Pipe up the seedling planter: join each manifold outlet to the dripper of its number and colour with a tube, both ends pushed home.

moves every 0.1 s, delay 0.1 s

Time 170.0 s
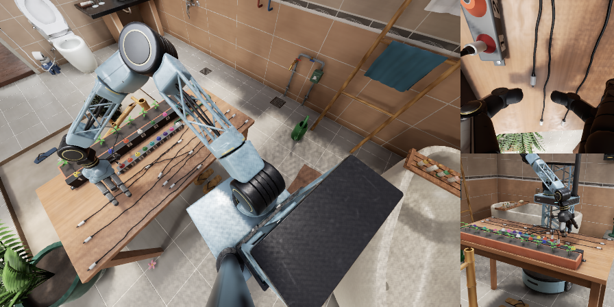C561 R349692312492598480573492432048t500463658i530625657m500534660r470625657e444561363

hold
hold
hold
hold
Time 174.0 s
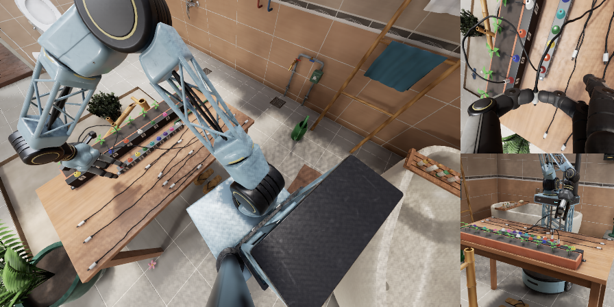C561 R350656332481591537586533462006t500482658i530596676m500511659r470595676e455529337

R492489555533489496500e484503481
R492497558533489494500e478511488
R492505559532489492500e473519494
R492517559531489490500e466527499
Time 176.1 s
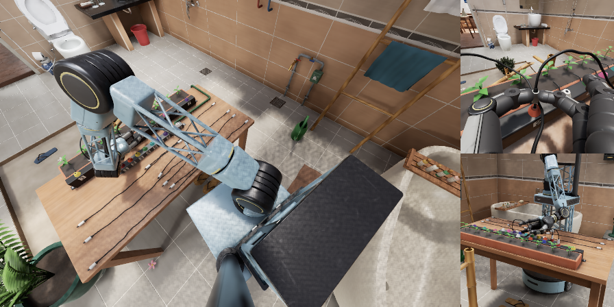C561 R344680381470533590595500532006t500482658i530595676m500511659r470594676e423558330

R500503499
R501503500
R501503500t500523485m500465468
hold
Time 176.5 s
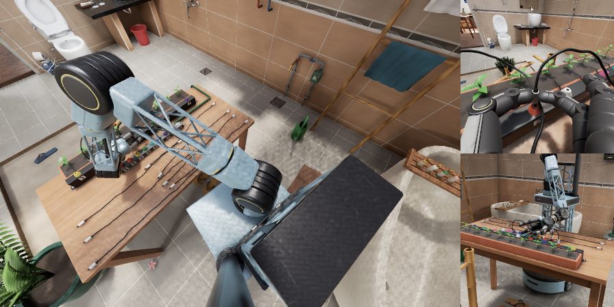C561 R343681381470533590595500532006t500482658i530595676m500511659r470594676e422559330

hold
hold
hold
hold
R500502500
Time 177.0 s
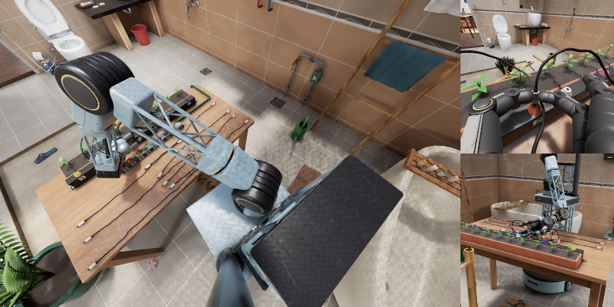C561 R344682381470533590595500532006t500482658i530595676m500511659r470594676e422560330

R500504500
R500505500
R500505499
R501504498
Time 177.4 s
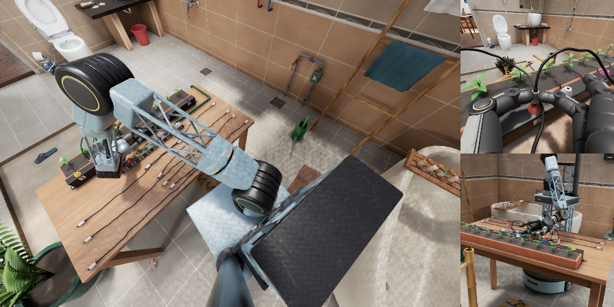C561 R343682381470533590595500532006t500482658i530595676m500511659r470594676e422560331

R501505498
R501505497
R501504497
R501503498
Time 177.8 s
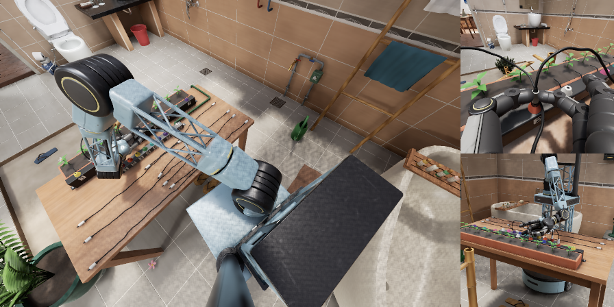C561 R343683381470532590595501532006t500482658i530595676m500511659r470594676e421561330

R501503499
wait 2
R500501500t500512493m500479485
R500500500t500500499m500499500
Rt500499500m500501500
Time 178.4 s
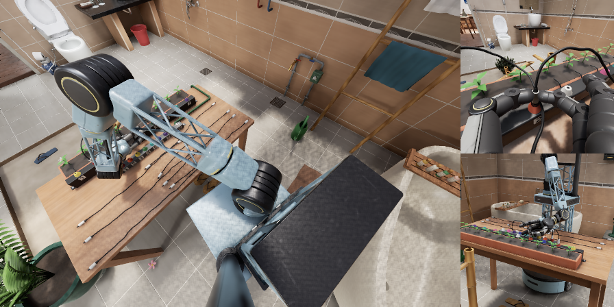C561 R343683381470532590595500532006t500482658i530595676m500511659r470594676e421561330

R500499500t500499500
R500496501t500498501m500501500
R500492501t500498500i500502499m500502500r500502499
R499491502t500494500i500504498m500506500r500504498
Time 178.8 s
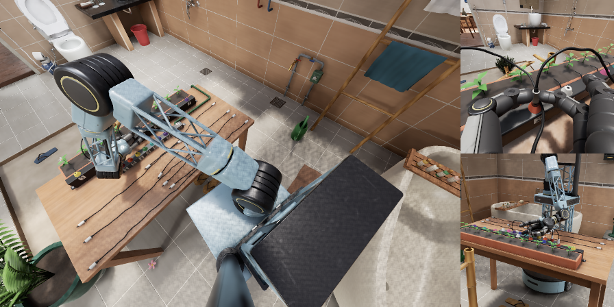C561 R344682381470533590595500532008t500481658i530595676m500512659r470594676e422560330

R498493502i500516491m500509500r500517491e503498503
Rt500497499i500517490m500507500r500520489
Ri500516490r500517490
Ri500514490r500514490
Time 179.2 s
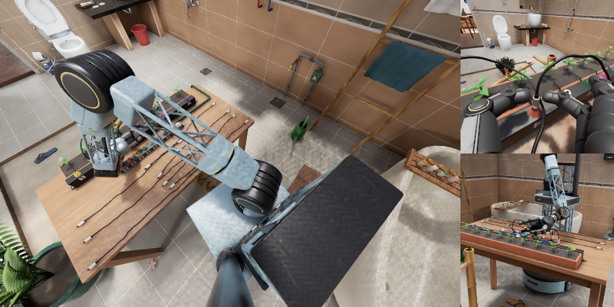C561 R343680381470533590595500531020t500476658i530607670m500520659r470608669e423558331

Ri500511492r500511492
Rt500503501i500510492m500499501r500509493
Rt500505501m500496501
hold
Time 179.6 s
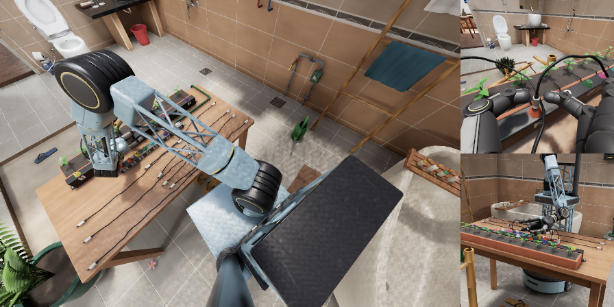C561 R343679381470532590595500532021t500476657i530622659m500521660r470623658e423558331

R500501500t500505500i500501499m500495500
Rm500494500
Rt500503500m500494500
Rt500504500m500495500
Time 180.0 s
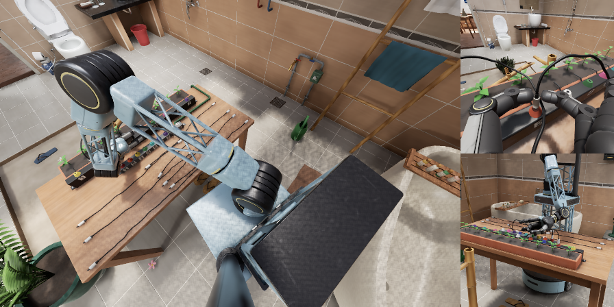C561 R343680381470532590595500532011t500482658i530625657m500516660r470625657e423559331

Rt500504500m500494500
R501499499t500504499m500494499
R501500497t500500499m500498499
R501500495t500510494i500496503m500484490r500498502
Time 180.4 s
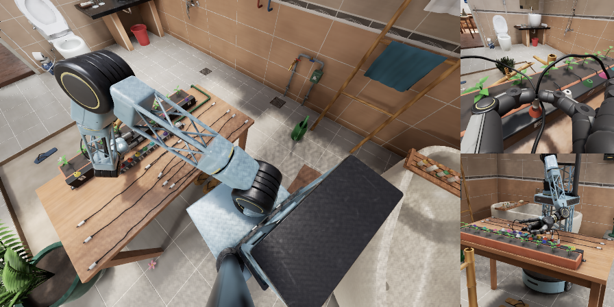C561 R343680381470532590595500532003t500484659i530625657m500511661r470625657e423558331

R500503496t500519487i500493506m500471478r500494505
R500506498t500525481i500493506m500463467r500491508
R500509499i500492506m500463468r500492507
R501511498t500524482i500492506r500492506
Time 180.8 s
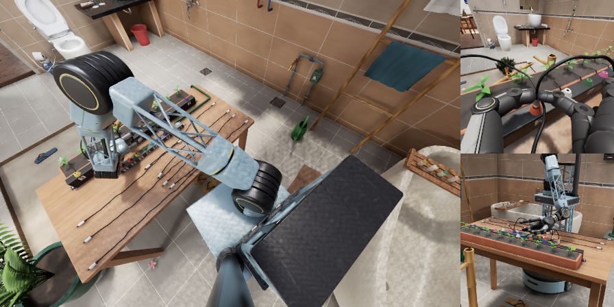C561 R343680380470532590595500532001t500486658i530619661m500510661r470620661e422559330

R501513498t500524483i500492506r500492506
R502515498i500492505r500494505
R501515497i500492505m500463468
R502516496i500492505r500499500
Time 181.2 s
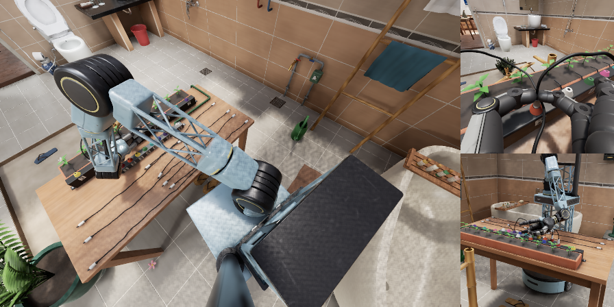C561 R342682381470531590595501531000t500487658i530610668m500510661r470609670e421561330

R502512496i500492505r500497501
R502507497i500492504r500495503
R501506497r500493504
Ri500496502r500493504
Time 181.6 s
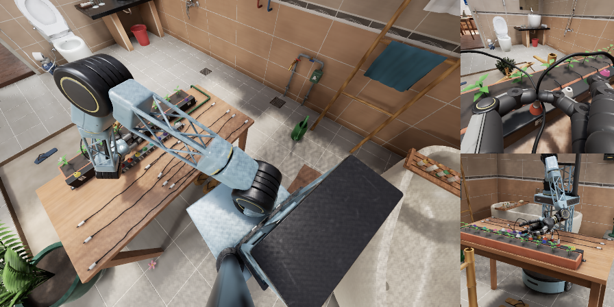C561 R342682380470532590595501531000t500487658i530600674m500510661r470606671e421560330

Ri500497501r500496502
Ri500497501r500497501
R501505497
R501502498r500497501
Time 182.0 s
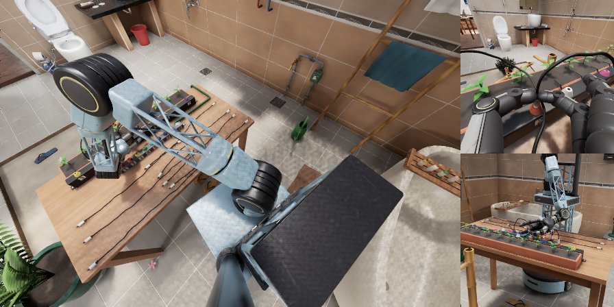C561 R343681381470532590595501531000t500487658i530595676m500510661r470599675e421560330

R500499500r500496501
R500497501e502499503
hold
R501497500
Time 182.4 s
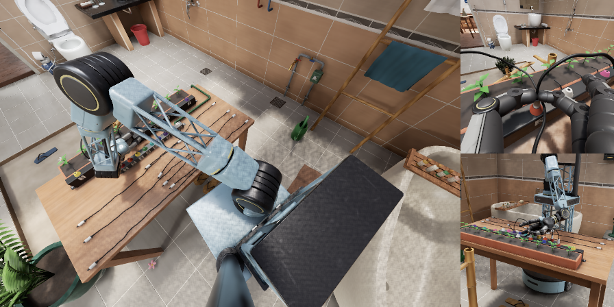C561 R343681381470532590595500532000t500487658i530594676m500510661r470594676e422559330

hold
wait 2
Ri500501500m500464469r500501500
R501498499t500513490i500508496m500475480r500508497
Rt500493497i500517491m500502494r500520489
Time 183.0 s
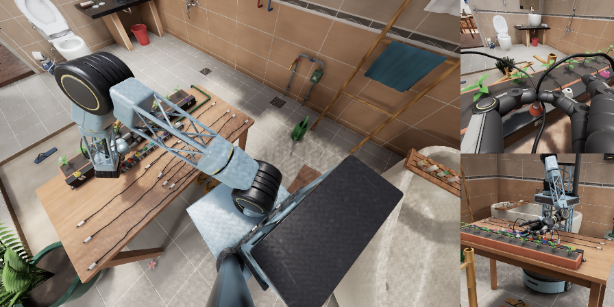C561 R343681381470532590595500532000t500487658i530595676m500510661r470595676e422560330

R501496499t500479500i500526484m500522499r500522487
R501494498t500476501i500521486m500527500r500519487
R502494495i500515489m500525503r500514489
R505489485500498498500t500490501m500511501
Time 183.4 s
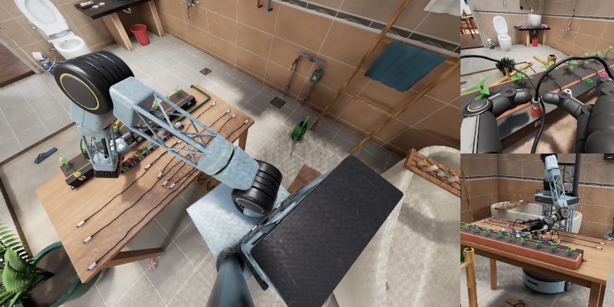C561 R343680381470532590595500532029t500473657i530618663m500524659r470616664e423558330

R510481473500496497500
R516470462498497496500m500499500e519466485
R521464461495499494500e527459485
R532462477494504494500t500501500e534457490
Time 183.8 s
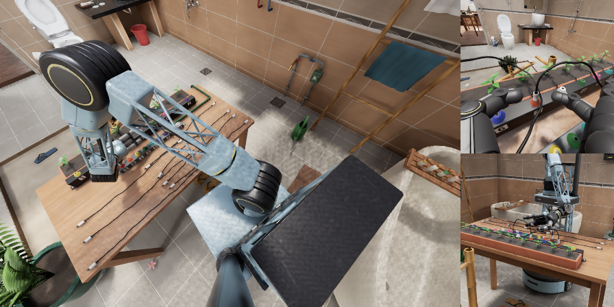C561 R347672370467534588593497536049t500463658i530624658m500535660r470624657e427550325

R543466497493508494500t500501500e539459497
R552477515490512493500e540464504
R558487523488515493500e539470509
R560493526487517493500e538475512
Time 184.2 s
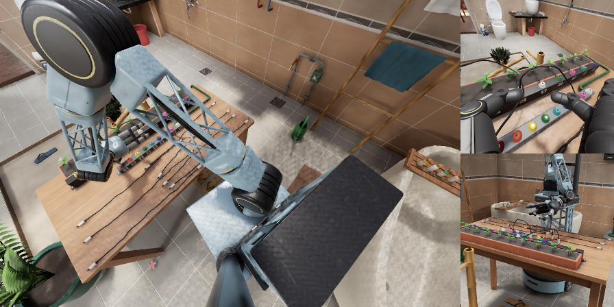C561 R363659366479546586596492528048t500463658i530624658m500534660r470624657e442533323

R561496527486518494500e538478513
R561498527485518497500e539479513
R561499526484519499500
R561499527483520501500
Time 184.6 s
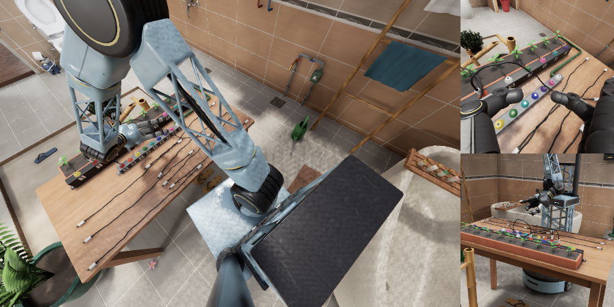C561 R389657376501562578599489507048t500463658i530624658m500534660r470624657e458523328

R562499527483521502500
R563499528484522504500
R562501528484522506500
R561505527485522507500
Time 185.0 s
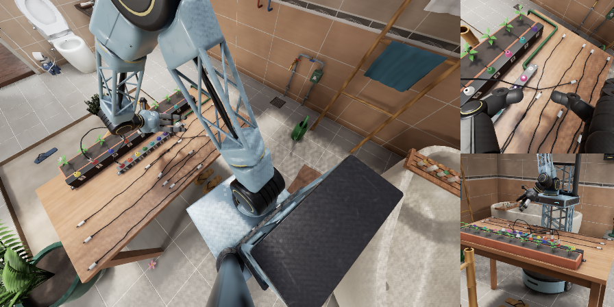C561 R414657386518578559598492481048t500463658i530624658m500534660r470624657e476515331

R559508526486522508500
R557515525487522508500
R556522525487522508500
R553533523487522507500
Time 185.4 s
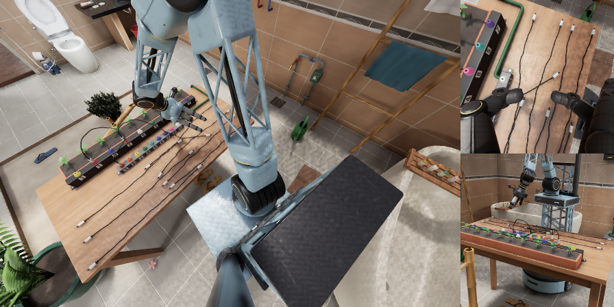C561 R439661397523590536588496452048t500463658i530624658m500534660r470624657e490512336

R547540521488520506500
R534538515490515504500
R521529509493509502500
R510516504
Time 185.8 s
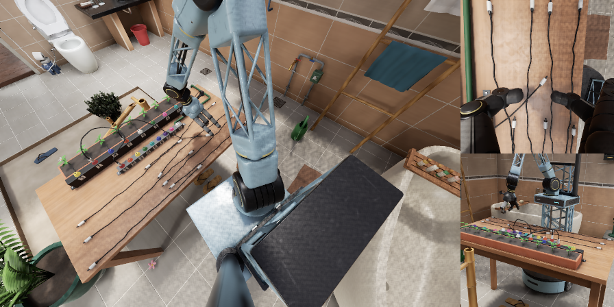C561 R458676404522597513572493431048t500463658i530624658m500534660r470624657e498518350

R503506501499501500500
hold
hold
R501506497500507500500t500501500m500499501
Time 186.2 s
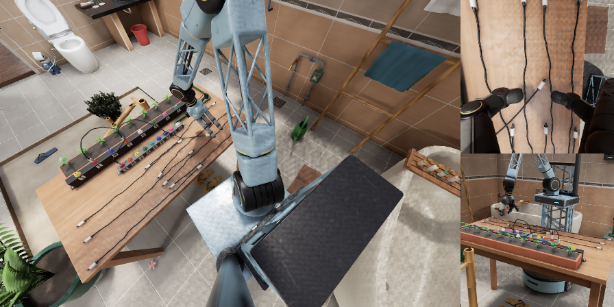C561 R460680405522597509569491428048t500463658i530624658m500534660r470624657e498520355

R501513494500515500500t500504500m500495501
R501521493500518500500t500508500m500492500
R501524493501518500500t500510500m500489500
R503528493500519500500t500506500m500495500
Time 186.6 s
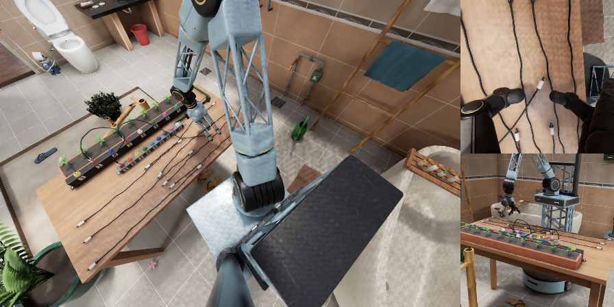C561 R461685403523597506556491418041t500466658i530624658m500531660r470624657e496523357

R502531493500519500500t500504500m500495500
R502534494500518500500t500502500
R502534494500517500500t500502500
R502527496500511500500t500499499
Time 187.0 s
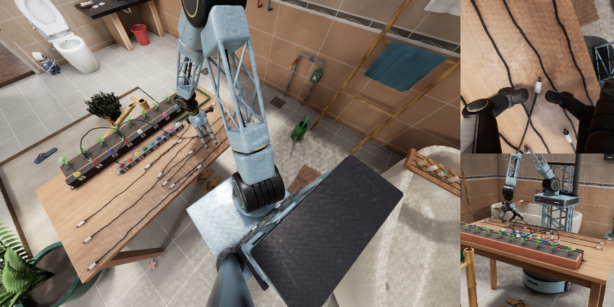C561 R462698400524597499532492406028t500473658i530624658m500524660r470624657e489530364

R501518498t500502498i500499500m500494497r500497502
R500508499t500501500i500501499m500499500r500501500
Rt500502499m500498499r500500501
Rt500501501i500503497m500503501r500502499
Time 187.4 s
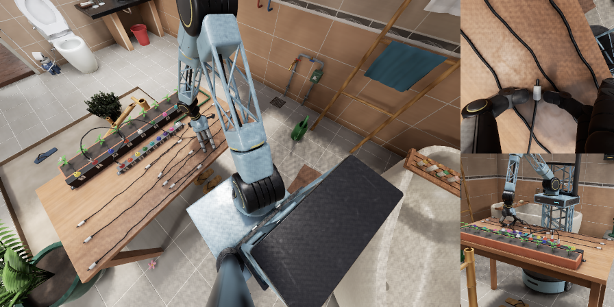C561 R462706399524597497522492403023t500474657i530621661m500520659r470623658e485535369

Rt500501501i500504496
Ri500503497m500499501
R500502499t500504501m500496501
R500503499t500505501
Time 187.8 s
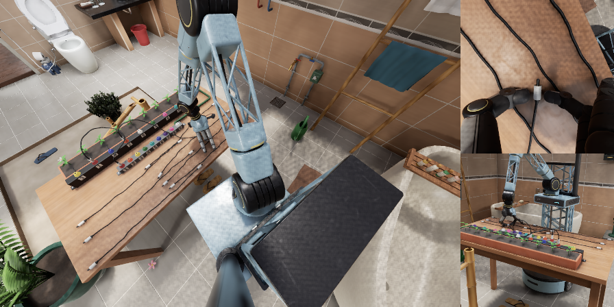C561 R462706399524597497522492403023t500475657i530621660m500521660r470625657e485535369

Rm500495500
Rt500503501m500495500
Rt500502501m500495500
Rt500502501m500495500
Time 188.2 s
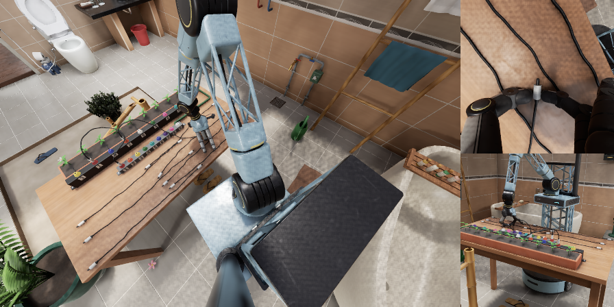C561 R462706399524597498522492403013t500480657i530621661m500515660r470625657e485535369

Rt500503501m500495500
Rt500499501m500499499
R502499499t500507496i500502498m500486491r500498502
R502496499t500516491i500499501m500473480r500495505
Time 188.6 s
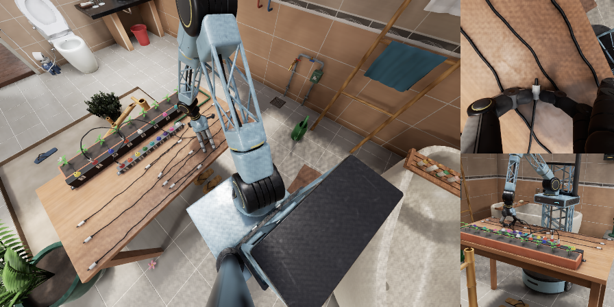C561 R462706399524597498522492403009t500481657i530621661m500513661r470625657e485535369

R501492499t500522485i500495504m500466472r500491508
R499487499t500521487i500492506m500469476r500491507
R491478496500500501500t500519488i500491507m500471479r500492506
R482468492500500503500t500516491i500492506m500475484r500492506
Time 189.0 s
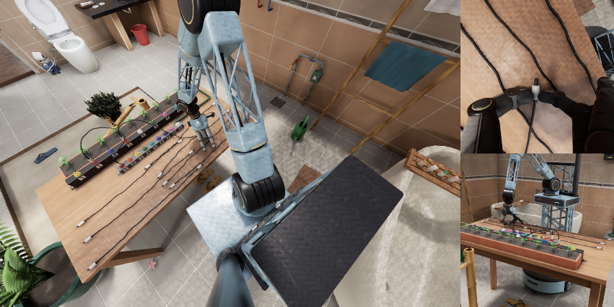C561 R462702399524597497522492403006t500482657i530614666m500511659r470616665e487533367

R474457488499501510500t500513493i500492505m500479488r500492505
R470450486498503517500t500512493m500481488r500492505
R472451486498503520500t500514492i500498501m500477485r500493504
R473457487498503520500t500517489i500496502m500474481r500493504e540476475
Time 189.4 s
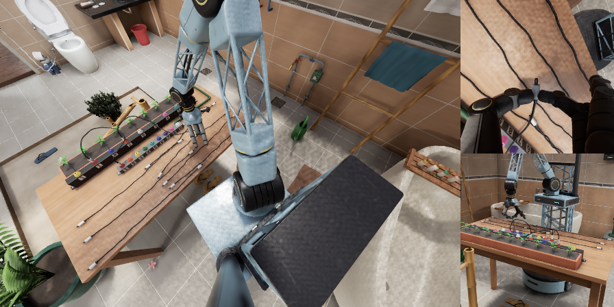C561 R450684394508600496521495402005t500482657i530605672m500511660r470606671e496523358

R473463488498503519500t500520487i500496502m500470477r500493504
R474468488497502518500t500522485m500467473
R474472487498502518500t500523484i500496502m500465471
R472474487498502519500i500496502
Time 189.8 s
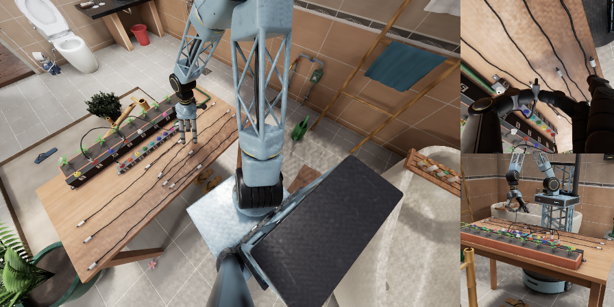C561 R439669388482598494519498402005t500482657i530602673m500511660r470599675e511514348

R469477485498502519500
R467480485497503520500i500497501
R465482484497503521500
R465485485498503521500
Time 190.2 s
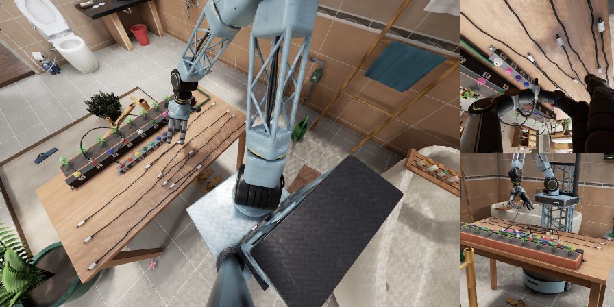C561 R425660382457590493515500401005t500483657i530597675m500511660r470599675e523514348

R466489484498502520500i500497501
R465492485498502519500
R467493485498502519500
R468496486499503518500
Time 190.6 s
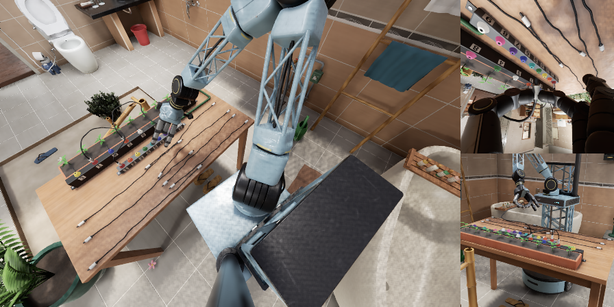C561 R410655375436576494511501401005t500483657i530595676m500511660r470599675e537523360

R469499486499503517500
R469500486499502516500
R467500484498502516500e503553546
R463501483498502517500e490554544
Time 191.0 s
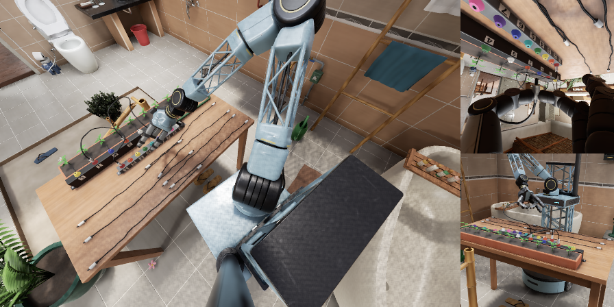C561 R397654370420560495507502400005t500483657i530594676m500511660r470599675e544541379

R459503481499502518500e479555543
R457506480499503519500e467554540
R455508479499503519500e453550534
R452512477498502517500e442546527
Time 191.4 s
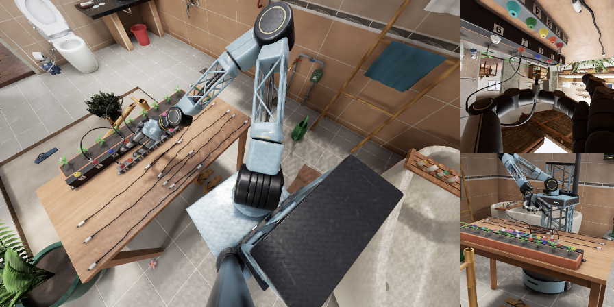C561 R380655362408539497503501400005t500483657i530594676m500511660r470599675e535561395

R451521477499501513500e435546522
R452532477499501508500
R461545482
R473555487
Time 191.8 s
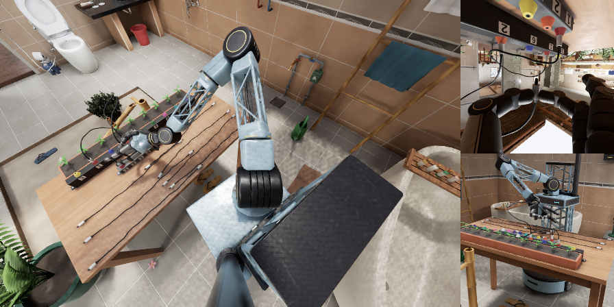C561 R360665353403524498502500400005t500483657i530594676m500511660r470599675e510579404

R486551493500501501500
R493541496
R498523498m500466473r500499500
R500509499t500519486i500497501m500470477r500497501
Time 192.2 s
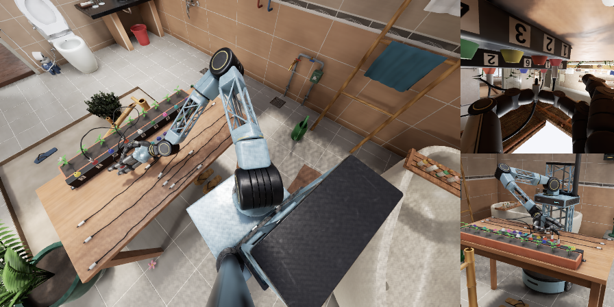C561 R354684350403523499501500400005t500483657i530594676m500511660r470599675e496598407

Rt500516489i500494502m500474482r500496502
Rt500513491i500493503m500479486r500494503
Rt500511493i500497501m500483490r500495502
Ri500502500r500499500
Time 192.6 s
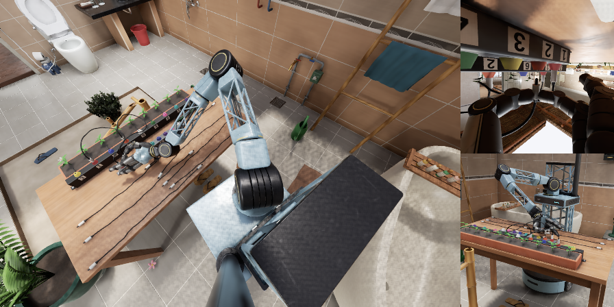C561 R354685350403523499501500400005t500483657i530589678m500511660r470594677e495599408

hold
Ri500504498
hold
hold
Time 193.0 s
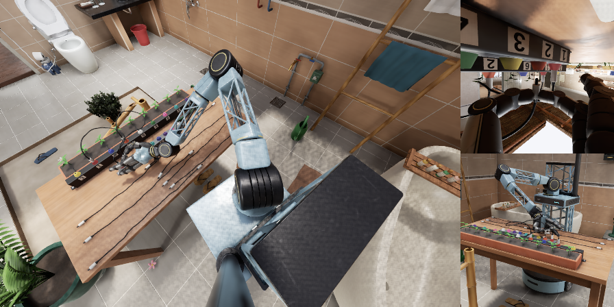C561 R354685350403523499501500400005t500482657i530592678m500511661r470594677e495599408

Ri500502499
hold
hold
hold
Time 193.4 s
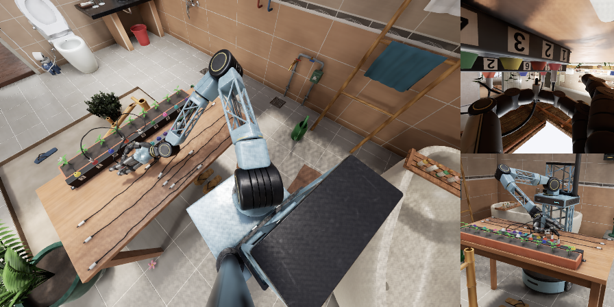C561 R354685350403523499501500400005t500482657i530593676m500511661r470594677e495599408

hold
hold
hold
R499505499501500500500
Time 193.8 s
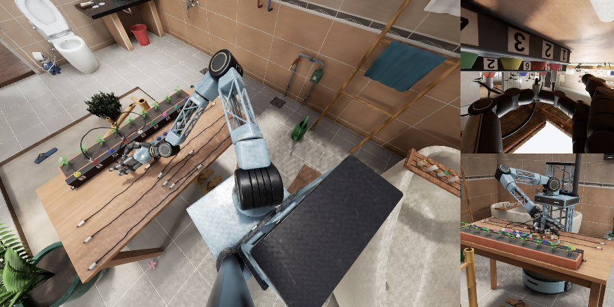C561 R354685350403523499501500400005t500482657i530593676m500511661r470594677e495599408

R498509499e497512501
R498509499e499513502
R500506500500500501500e499509501
R501503500e500504501
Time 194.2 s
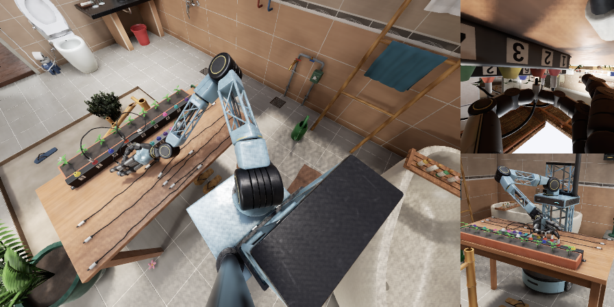C561 R354688350403523500501501400005t500482657i530593676m500511661r470594677e494603408

R500503499e500504501
R500503500
R500504500
hold
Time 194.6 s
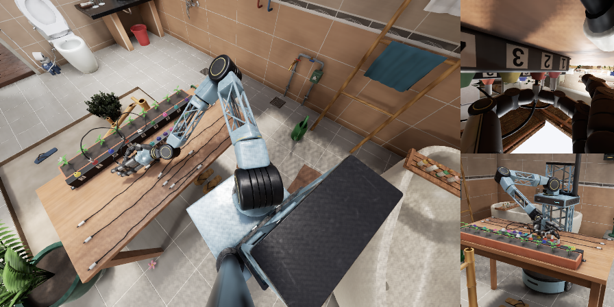C561 R354689350403522499501501400005t500483657i530593676m500511661r470594677e494605408

R500502500t500513491i500501500m500479487r500501499
Rt500516489m500476484
Rt500518488m500472481
Rt500521485m500468476
R500503500t500523483m500465472
R500505500
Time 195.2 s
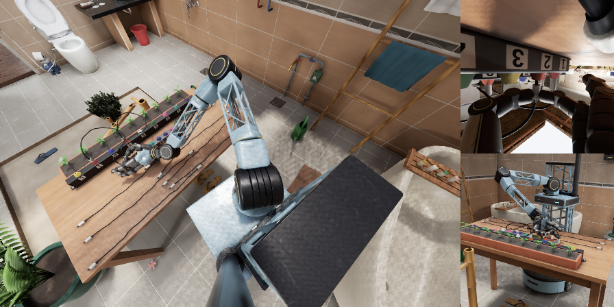C561 R353689350403522499501501400005t500483657i530595676m500511661r470595676e493605408

R500506500t500525482m500463471
R501507501
hold
hold
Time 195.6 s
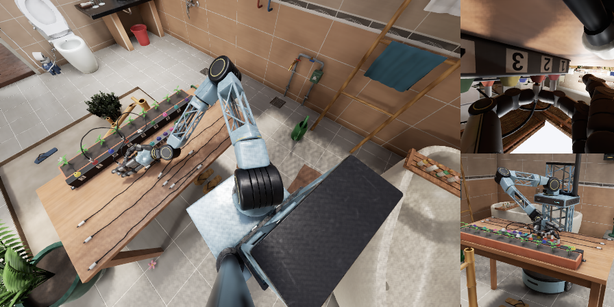C561 R353690350403522499501501400005t500483658i530595676m500511661r470595676e493606409

R500504500
hold
Rt500519487m500470479
R500502501t500507496m500488494
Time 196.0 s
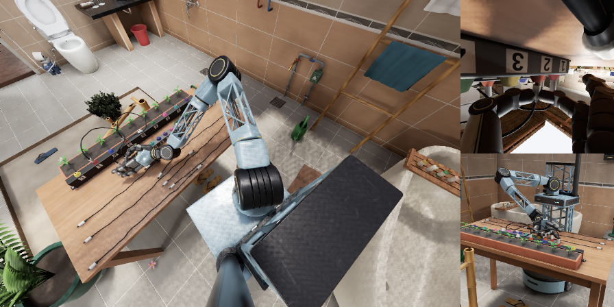C561 R353690350403522499501501400005t500483658i530595676m500511661r470595676e493606408

R500500501t500499500m500499500
Rm500501500
R500499501t500499500
R499496500t500499500m500501500
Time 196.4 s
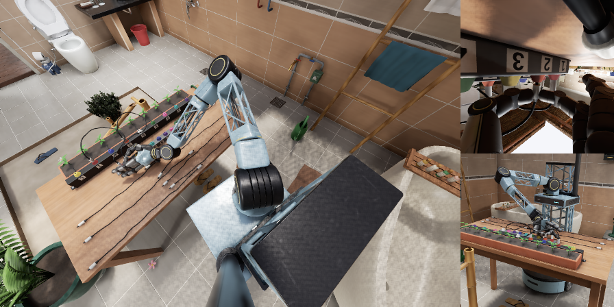C561 R354690350403523499501501400008t500482658i530595676m500513662r470595676e493605408

R499493500t500497500m500502500
R498492500t500493500i500510495m500508499r500510495
R498493501t500491500i500517491m500510498r500517491e502495500
Rt500494500i500517490m500507499r500517491e502500500
